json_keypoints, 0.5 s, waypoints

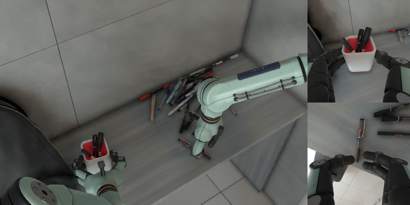R 552 -214 42, 1 1 -100, 39 -92 0, 20, tips 0 -22 158, 15 20 160, -15 21 160. L 692 121 72, 88 -22 -41, -24 -97 0, 77, tips 0 52 177, 15 -48 178, -15 -48 178. Camera 61 307 1105, 54 -35 -76, -54 -84 0
{"right": {"points": [550.7, -215.0, 161.6, 544.3, -195.8, 41.6, 559.8, -232.8, 41.5], "thumb": [0.0, -22.0, 158.2], "index": [15.2, 20.3, 160.0], "middle": [-15.2, 20.9, 159.7]}, "left": {"points": [586.2, 147.2, 121.2, 680.6, 73.5, 72.3, 704.1, 167.7, 71.9], "thumb": [0.0, 51.6, 176.8], "index": [15.2, -48.0, 177.7], "middle": [-15.2, -48.0, 177.7]}}

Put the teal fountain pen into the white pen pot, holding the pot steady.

{"right": {"points": [599.2, -233.6, 190.3, 619.6, -206.8, 74.4, 631.8, -228.0, 74.3], "thumb": [0.0, -14.7, 158.2], "index": [15.2, 11.9, 160.0], "middle": [-15.2, 12.6, 159.8]}, "left": {"points": [586.0, 147.1, 121.3, 682.2, 80.4, 72.3, 702.2, 160.6, 72.0], "thumb": [0.0, 35.2, 174.6], "index": [15.2, -36.0, 176.1], "middle": [-15.2, -36.0, 176.1]}}
